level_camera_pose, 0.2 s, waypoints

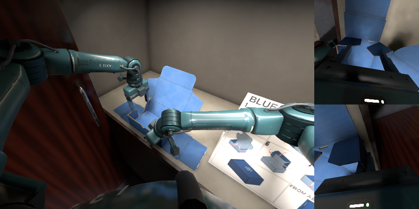R -20 473 304, -30 90 31, -70 1 -72, 4. L -87 418 464, 7 100 -1, 68 -4 73, 85. Base. Head 12 42. Camera 506, 0 67 74, 100 0 0
R495618326470590531430501428004 L478605366507600499568496573085 B500500500 E500500

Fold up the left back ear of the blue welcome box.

R496622327472591530429501430000 L477609366503600494568502573084
